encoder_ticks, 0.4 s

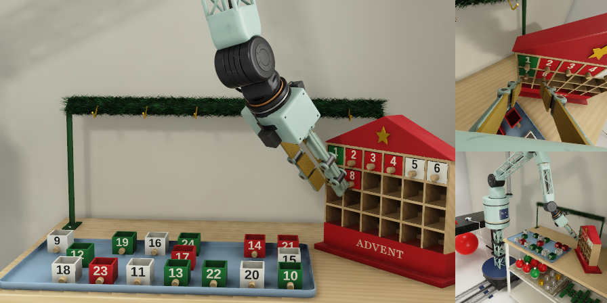R joints 3 58 106 119 33 20, 946 107 165, 51 44 -74, 66 -75 0, 54. Torso joints 341. Base. Camera 796 -1362 448, -4 99 -15, 100 4 1
2086,2708,3257,3403,2422,2279,54,341,0,0,2048

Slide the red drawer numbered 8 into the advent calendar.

2084,2710,3254,3404,2420,2280,54,341,0,0,2048
